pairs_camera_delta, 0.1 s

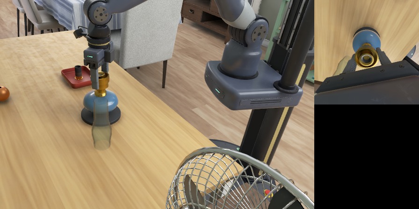R -184 -77 912, -8 83 55, 28 -51 81, 58. Base. Camera 1346, 8 -83 -55

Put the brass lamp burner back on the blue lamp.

position x=-1 y=+3 z=+2 grip=-8
